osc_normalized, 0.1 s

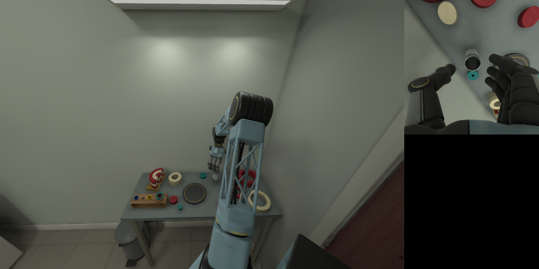R 487 -506 1020, -1 3 -100, -27 96 3, 71, tips 0 -49 176, 30 46 178, 0 46 178, -30 46 178. Camera 4 138 1722, 62 -62 -48, -71 -71 0

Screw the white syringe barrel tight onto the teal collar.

[0.004, 0.005, -0.044, 0.000, 0.000, 0.000, 0.06, 0.000, 0.000, 0.000, 0.000, 0.000, 0.000, 0.000, 0.000, 0.000, 0.000, 0.000, 0.000]
